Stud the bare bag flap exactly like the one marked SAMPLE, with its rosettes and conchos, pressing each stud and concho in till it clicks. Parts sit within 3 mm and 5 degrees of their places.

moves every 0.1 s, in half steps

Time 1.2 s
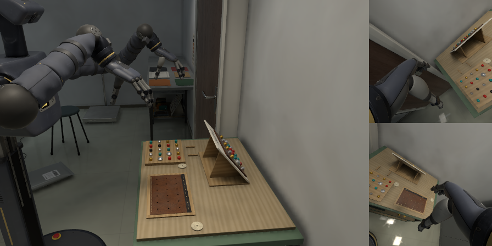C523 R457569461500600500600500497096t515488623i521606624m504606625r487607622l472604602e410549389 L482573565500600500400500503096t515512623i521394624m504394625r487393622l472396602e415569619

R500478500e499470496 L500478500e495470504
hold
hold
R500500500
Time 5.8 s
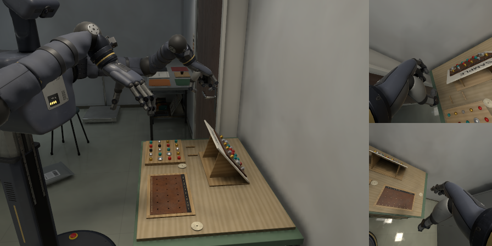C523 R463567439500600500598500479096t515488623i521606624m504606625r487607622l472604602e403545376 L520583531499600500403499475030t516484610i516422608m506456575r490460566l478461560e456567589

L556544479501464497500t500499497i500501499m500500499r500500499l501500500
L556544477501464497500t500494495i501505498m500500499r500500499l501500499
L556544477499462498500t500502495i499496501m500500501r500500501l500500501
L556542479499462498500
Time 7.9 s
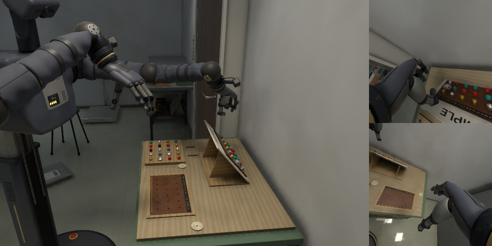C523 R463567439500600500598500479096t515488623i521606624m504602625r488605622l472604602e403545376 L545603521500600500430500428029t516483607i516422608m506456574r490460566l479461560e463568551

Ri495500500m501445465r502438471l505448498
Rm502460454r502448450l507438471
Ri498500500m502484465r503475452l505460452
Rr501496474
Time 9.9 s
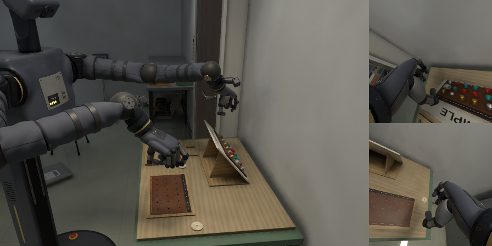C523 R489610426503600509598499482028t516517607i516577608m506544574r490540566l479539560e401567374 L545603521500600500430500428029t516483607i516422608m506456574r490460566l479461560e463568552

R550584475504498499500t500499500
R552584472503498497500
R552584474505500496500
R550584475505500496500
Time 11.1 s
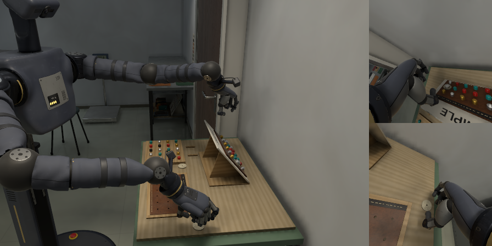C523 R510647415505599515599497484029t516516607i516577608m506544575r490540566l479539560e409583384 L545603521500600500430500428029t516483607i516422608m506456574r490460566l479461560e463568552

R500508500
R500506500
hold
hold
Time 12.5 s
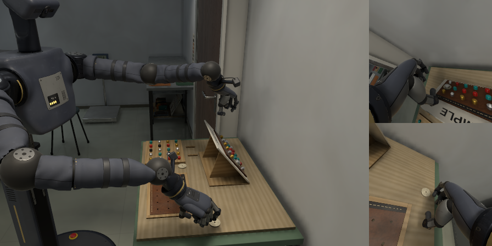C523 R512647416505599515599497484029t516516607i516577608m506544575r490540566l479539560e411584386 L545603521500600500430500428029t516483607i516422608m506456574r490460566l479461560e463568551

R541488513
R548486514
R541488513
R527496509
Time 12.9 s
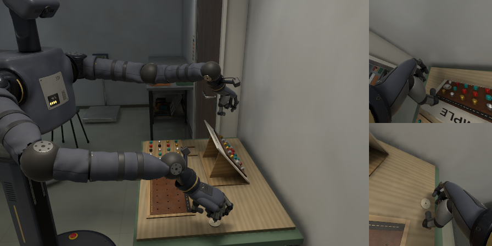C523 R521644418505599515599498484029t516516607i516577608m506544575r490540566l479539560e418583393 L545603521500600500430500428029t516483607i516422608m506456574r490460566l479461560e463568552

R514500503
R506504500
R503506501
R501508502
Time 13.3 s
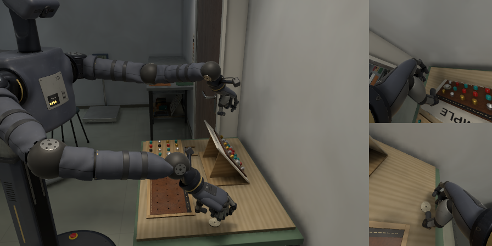C523 R523645419505599515599498484029t516516607i516577608m506544575r490540566l479539560e420583395 L545603521500600500430500428029t516483607i516422608m506456574r490460566l479461560e463568552

R500508500
hold
hold
hold
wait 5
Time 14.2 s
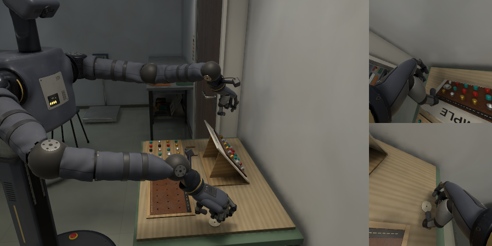C523 R523646419505599515599497484029t516516607i516577608m506544575r490540566l479539560e420584396 L545603521500600500430500428029t516483607i516422608m506456574r490460566l479461560e463568551

R498506501
R498512501
R499520503
R501524502
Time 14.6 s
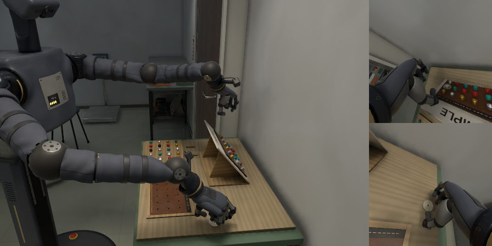C523 R523650419505599515599498484029t516516607i516577608m506544575r490540566l479539560e420585396 L545603521500600500430500428029t516483607i516422608m506456574r490460566l479461560e463568551

R500522500
R500518500
R500514500
R500510500
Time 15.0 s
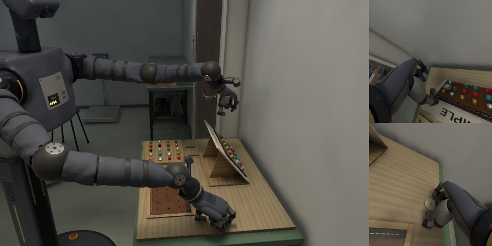C523 R523653419505599515599497484029t516516607i516577608m506544575r490540566l479539560e421587398 L545603521500600500430500428029t516483607i516422608m506456574r490460566l479461560e463568551

hold
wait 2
R498502501
R498504501
R500504500
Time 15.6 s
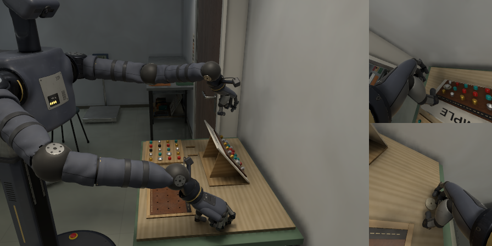C523 R523654419505599515599497484029t516517607i516577608m506544575r490540566l479539560e421587398 L545603521500600500430500428029t516483607i516422608m506456574r490460566l479461560e463568551

hold
hold
R501502497t500504500i500496500
R503502497t501505500i501495500
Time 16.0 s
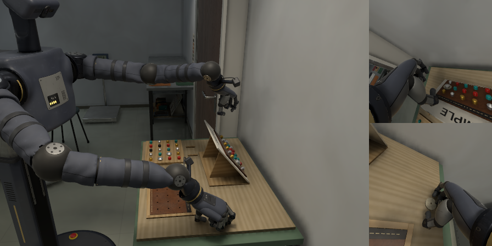C523 R523654419505599515599498484027t516518607i516575608m506544575r490540566l479539560e421587398 L545603521500600500430500428029t516483607i516422608m506456574r490460566l479461560e463568551

Ri500495500
R502500499t500504500i500495500
Ri500495500
Rt500502500i501495500
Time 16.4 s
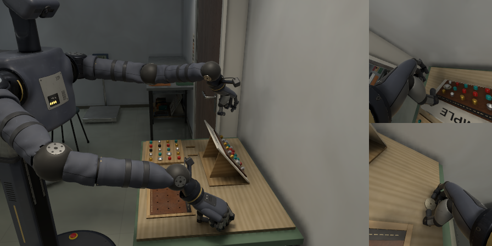C523 R523654419505599515599497484019t516522607i517569608m506544575r490540566l479539560e421587398 L545603521500600500430500428029t516483607i516422608m506456574r490460566l479461560e463568551

Rt500502500i500495500
Rt501503500i501495500
Rt500500499i500499500
Rt500502499i500497498m500500498r500500499l500500499
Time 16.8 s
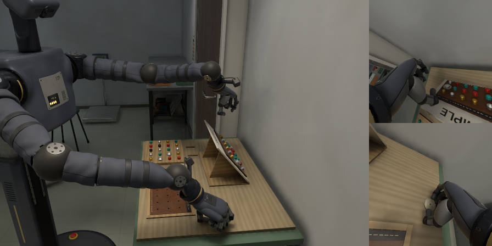C523 R524654419505599515599497484018t517523606i517567608m506544575r490540566l479539560e421587398 L545603521500600500430500428029t516483607i516422608m506456574r490460566l479461560e463568551

Rt500505498i501495497m500500497r500500497l500500497
Rm500500497
R500494500t500506498i501492497m500500497r500500497l501500497
R500488500m500500497r500500497
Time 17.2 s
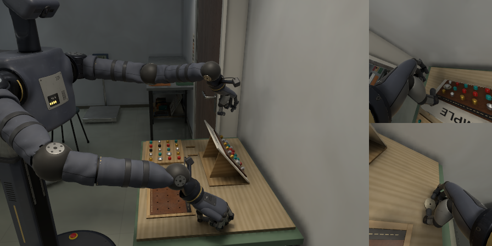C523 R523653419505599515599497484017t517524607i517568608m506544571r490540563l479540556e421587398 L545603521500600500430500428029t516483607i516422608m506456574r490460566l479461560e463568551

R500482500m500500497r500500497l501501498
R498480501m500500497r500500497l500500498
R494478502
R489476504m500500497r500501497l500500498
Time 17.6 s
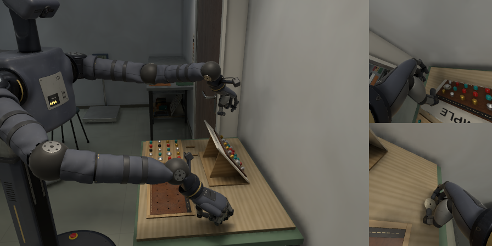C523 R523650419505599515599497484017t517524607i517568608m506544567r490540560l479540554e420585396 L545603521500600500430500428029t516483607i516422608m506456574r490460566l479461560e463568551

R476480511
R459486517m500500497l500501498
R441492524
R427494529m500501498r499501499l500501499
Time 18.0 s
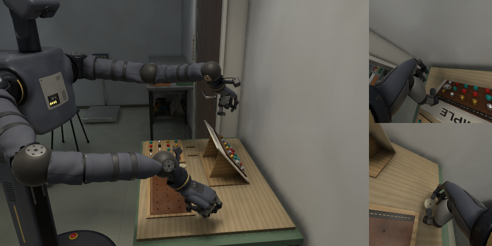C523 R515646423505599514599497484017t517524607i517568608m506544564r490541557l479541552e415584389 L545603521500600500430500428029t516483607i516422608m506456574r490460566l479461560e463568551

R415496536503500501500
R408498540
R415500536r500501499l500501499
R430500530
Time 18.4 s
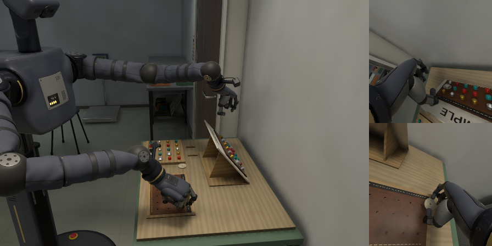C523 R494645431505599515599497483017t517524607i517568608m506545563r490542556l478542551e404584380 L545603521500600500430500428029t516483607i516422608m506456574r490460566l479461560e463568551

R448504521
R465506515
R480508509
R489508506
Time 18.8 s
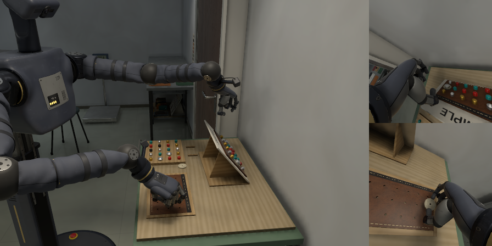C523 R487647434505599515599497484017t517524607i517568608m506545563r490542556l478542551e400586378 L545603521500600500430500428029t516483607i516422608m506456574r490460566l479461560e463568551

R496508501
R500508500
R500506500
R500504500
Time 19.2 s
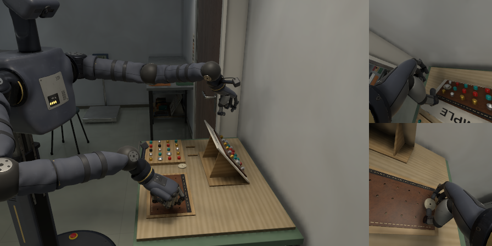C523 R487648434505599515599498484017t517524607i517568608m506545563r490542556l478542551e400586378 L545603521500600500430500428029t516483607i516422608m506456574r490460566l479461560e463568551

hold
hold
hold
R500506500
R502510499
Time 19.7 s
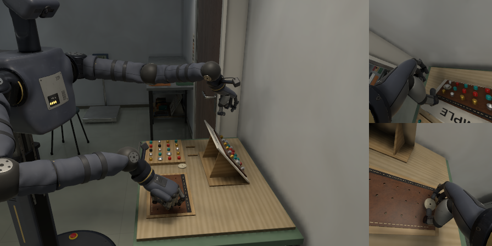C523 R487649434505599515599498484017t517524607i517568608m506545563r490542556l478542551e400587378 L545603521500600500430500428029t516483607i516422608m506456574r490460566l479461560e463568552

R502514499
R500514500
R498512501
R499508498
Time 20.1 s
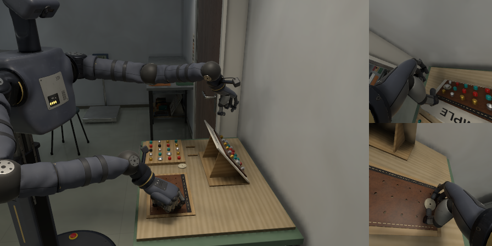C523 R487652434505599515599498484017t517524607i517568608m506545563r490542556l478542551e400588379 L545603521500600500430500428029t516483607i516422608m506456574r490460566l479461560e463568552

R500506500
hold
R500502500
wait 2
Rt499503499i501496499
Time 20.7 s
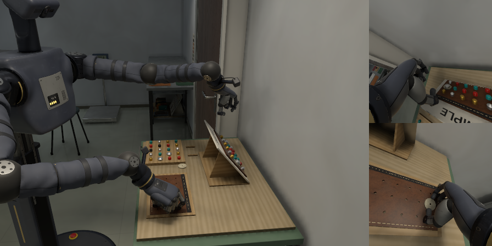C523 R488653434505599515599498484017t517524607i517568608m506545563r490542556l478542551e400588379 L545603521500600500430500428029t516483607i516422608m506456574r490460566l479461560e463568551

Rt499500500i500499500
Rt500498500i500502500
Rt500497500i500503500
Rt499495500i499505500
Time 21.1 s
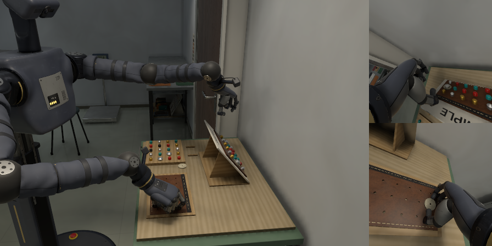C523 R488653434505599515599498484020t517523607i517569608m506545563r490542556l478542551e400588379 L545603521500600500430500428029t516483607i516422608m506456574r490460566l479461560e463568552

Rt498493501i499508500m500499503r500499502l500499501
Rt498493500i499506499m500499507r500497503l501497503
Rt498494500m500498507r500499506l500499504
Rm500500506r500500504l500499503
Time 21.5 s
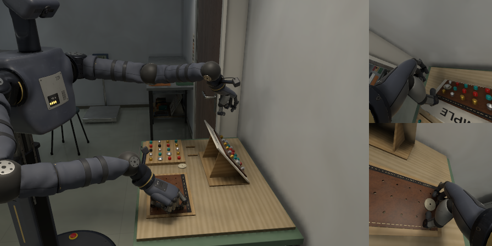C523 R488652434505599515599498484029t515516607i516577608m506544569r490540559l478540554e400588379 L545603521500600500430500428029t516483607i516422608m506456574r490460566l479461560e463568552

Rt500497500m500500504r500500503l501499505
Rm500500503r500500502
Rm500500502r500500502l501500504
R498502501t501499499r500500502l500500502
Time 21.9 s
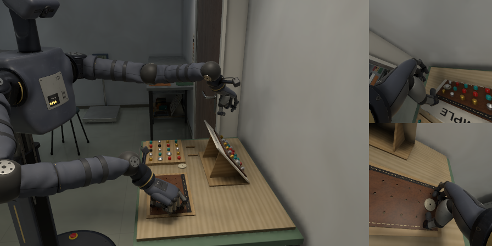C523 R488652434505599515599498484030t515515607i516577607m506543574r490540564l479539559e400588379 L545603521500600500430500428029t516483607i516422608m506456574r490460566l479461560e463568552

Rr500500502
R498496501t501500499r500500502
R500488500t501500499
R503478501t501501499
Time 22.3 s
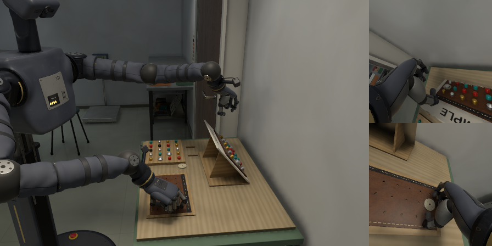C523 R487651434505599515599498484030t516515607i516577607m506544574r490540566l479539560e400588379 L545603521500600500430500428029t516483607i516422608m506456574r490460566l479461560e463568551

R502472506499496498500t500502499
R502474518499492498500t500501500
R504480533500488500500
R507486549500484500500t500499500
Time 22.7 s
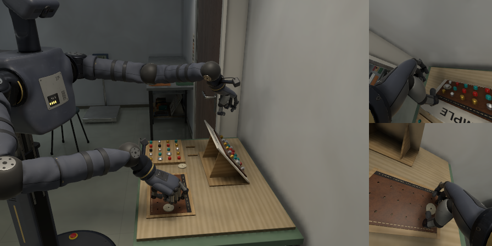C523 R488646439504599515600497491028t516517607i516577607m506544574r490540566l479539560e402586379 L545603521500600500430500428029t516483607i516422608m506456574r490460566l479461560e463568551

R511492564500482500500
R514498578500480500500
R515500588500480500500e550500543
R515500593500480500500
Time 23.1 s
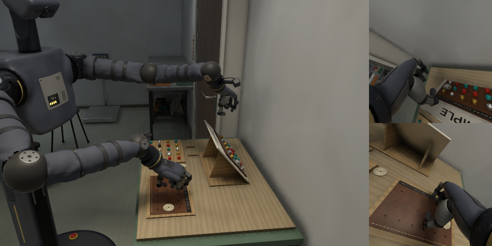C523 R491645457502599516600497506029t516517607i516577607m506544574r490540566l479539560e411586387 L545603521500600501430500428029t516483607i516422608m506456574r490460566l479461560e463568551

R514500595500480500500
R514500595500482500500
R514500595500482500500
R515502593500480500500
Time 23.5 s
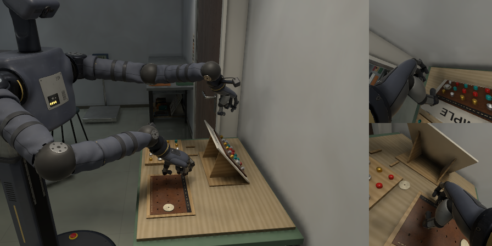C523 R495646477499599516598498520029t516517607i516577607m506544574r490540566l479539560e421587399 L545603521500600501430500428029t516483607i516422608m506456574r490460566l479461560e463568551

R515502593500480500500
R513500589500482500500
R511500577501484497500
R509500559501488497500
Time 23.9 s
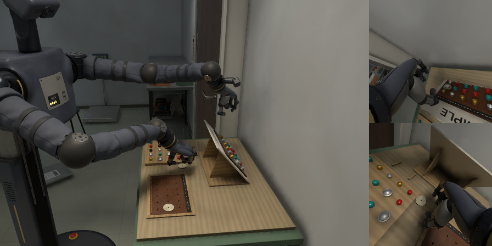C523 R498646495497599516594497533029t516517607i516577607m506544574r490540566l479539560e429587413 L545603521500600500430500428029t516483607i516422608m506456574r490460566l479461560e463568551

R506504540500494500500
R505506524500496500500
R500508513
R500508506
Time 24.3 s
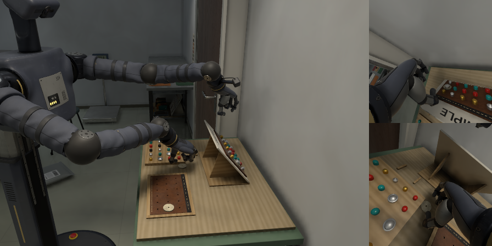C523 R498648500497599515593498535029t516517607i516577607m506544574r490540566l479539560e431588419 L545603521500600500430500428029t516483607i516422608m506456574r490460566l479461560e463568551

R499508503
R500508500
R500506500
hold
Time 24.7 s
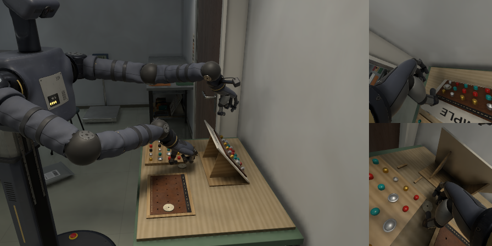C523 R498649501497599516594498535029t516517607i516577607m506544574r490540566l479539560e431589419 L545603521500600500430500428029t516483607i516422608m506456574r490460566l479461560e463568551

hold
R499500498
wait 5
R500504500
R500508500
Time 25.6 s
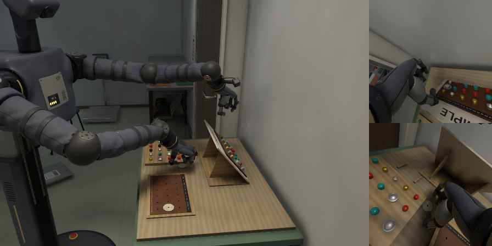C523 R498649500497599515594498535029t516517607i516577607m506544574r490540566l479539560e431589419 L545603521500600500430500428029t516483607i516422608m506456574r490460566l479461560e463568551

R500514500
R501518502
R499516503
R498514501
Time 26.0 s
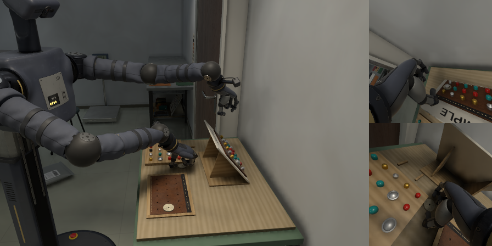C523 R498653501497599515594498535029t516517607i516577607m506544574r490540566l479539560e431590420 L545603521500600500430500428029t516483607i516422608m506456574r490460566l479461560e463568551

R500510500
R500508500
R500506500
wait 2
R500504500t501505500i501495500
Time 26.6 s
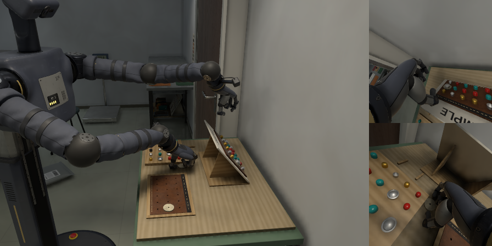C523 R498654500497599515594498535029t516517607i516577607m506544574r490540566l479539560e430591420 L545603521500600500430500428029t516483607i516422608m506456574r490460566l479461560e463568551

R500502500
R500500500i500495500
Rt500503500i500495500
Rt500502500i501495500
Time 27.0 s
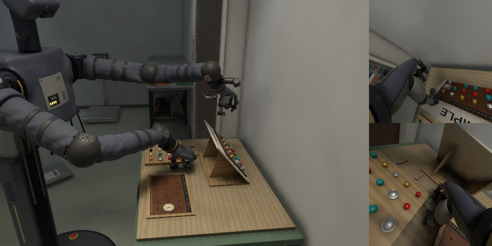C523 R498654500497599515594498535021t517521607i517571608m506544574r490540566l479539560e430591420 L545603521500600500430500428029t516483607i516422608m506456574r490460566l479461560e463568551

Rt500502500i501495500
Rt500503500i500495500
Rt500500499i500499500
Rt500503499i500497499m500500499r500500499l500500499
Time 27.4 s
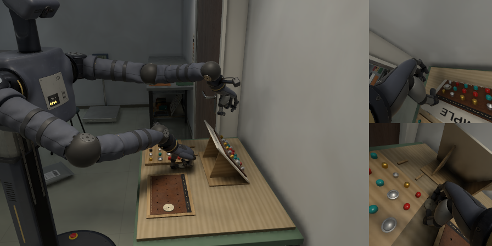C523 R498654501497599516594497535018t517522607i517567608m506544574r490540566l479539560e430591420 L545603521500600500430500428029t516483607i516422608m506456574r490460566l479461560e463568551

Rt500505498i501495498m500500497r500500497l501500497
Rt500506498i501494497
Rm500500497r500500497l501501497
R500494500m500500497r500500497l501500497
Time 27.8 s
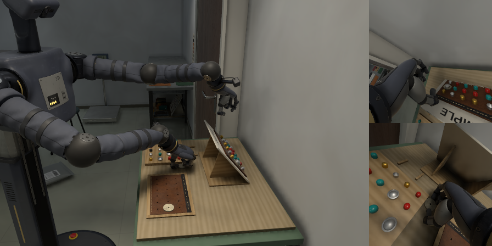C523 R498654500497599515594498535017t517523607i517568608m506544571r490540563l479539557e430591420 L545603521500600500430500428029t516483607i516422608m506456574r490460566l479461560e463568551

R500488500m500500497l500500498
R501482502m500500497r500500497l500500498
R500480500
R496478495m500500497r500501497l500501498
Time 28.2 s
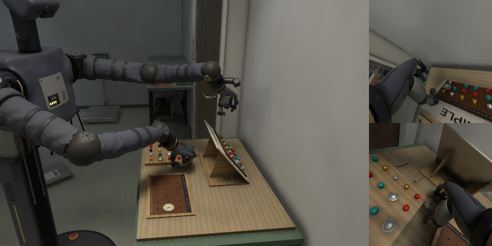C523 R498651501497599515594498535017t517524607i517568608m506544567r490540559l479539554e431589419 L545603521500600500430500428029t516483607i516422608m506456574r490460566l479461560e463568551

R491478488
R487480475m500500497l500501498
R478484463m500501498r499501499
R467490446
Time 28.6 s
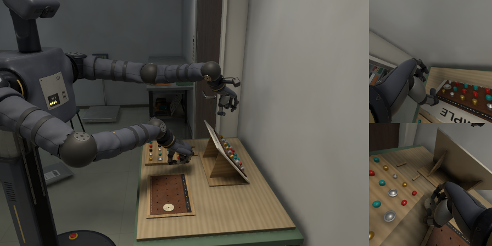C523 R495646496497599515594497535017t517524607i517568608m506544564r490541557l478541552e429587413 L545603521500600500430500428029t516483607i516422608m506456574r490460566l479461560e463568551

R458494432
R455498431m500501499r500501499l500501499
R459500436
R469502452
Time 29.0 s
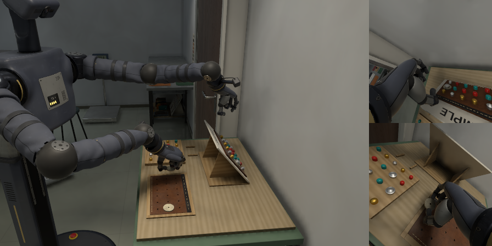C523 R486646481497599516594497535018t517524607i517568608m506545563r490542556l478542551e421586398 L545603521500600500430500428029t516483607i516422608m506456574r490460566l479461560e463568551

R480506469
R489508483
R495508491
R499508496
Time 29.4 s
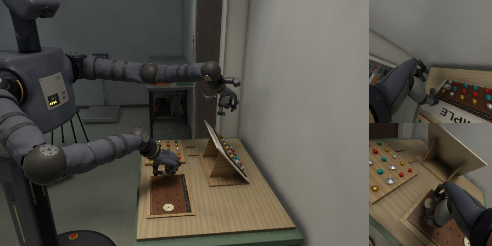C523 R483647477497599516594497535018t517524607i517568608m506546562r490542556l478542551e418586394 L545603521500600500430500428029t516483607i516422608m506456574r490460566l479461560e463568551

R499508498
R500506500
R500504500
hold
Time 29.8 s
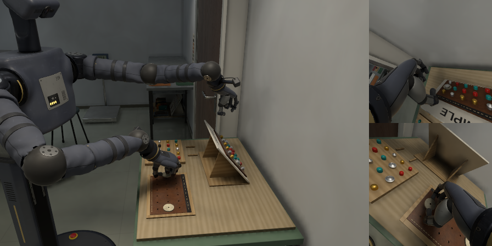C523 R483648476497599516594498535018t517524607i517568608m506546562r490542556l478542551e418587394 L545603521500600500430500428029t516483607i516422608m506456574r490460566l479461560e463568551

hold
hold
R498506501
R496510501
R496514501
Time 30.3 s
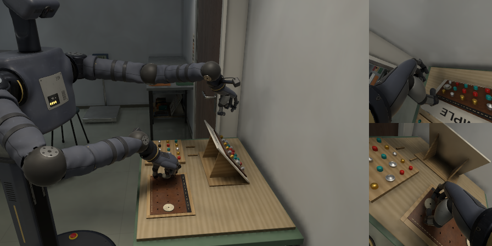C523 R483650476497599515594498535018t517524607i517568608m506546562r490542556l478542551e417588394 L545603521500600500430500428029t516483607i516422608m506456574r490460566l479461560e463568551

R498514501
R500512500
R500510500
R500506500
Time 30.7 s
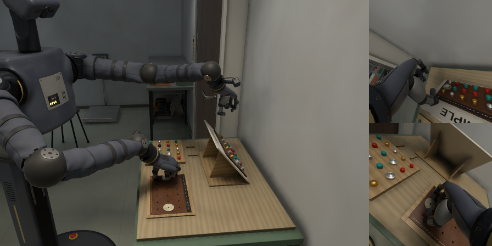C523 R483652476497599515594498535018t517524607i517568608m506546562r490542556l478542551e417589394 L545603521500600500430500428029t516483607i516422608m506456574r490460566l479461560e463568551

hold
R500502500
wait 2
Rt500502499i501497499
Rt500499500i500499500
Rt500498500i500501500
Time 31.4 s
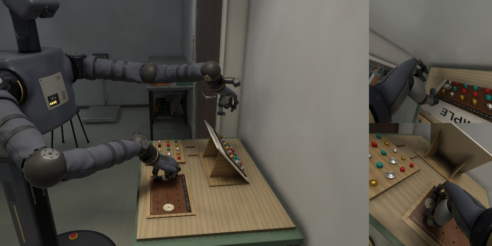C523 R483653476497599515594497535018t517524607i517568608m506546562r490542556l478542551e417589395 L545603521500600500430500428029t516483607i516422608m506456574r490460566l479461560e463568551

Rt499497500i499503500
R500500500t499496500i499505500
Rt499493501i499508500m500499503r500499502l500499501
Rt498493501i499506500m500498507r500497503l501498505
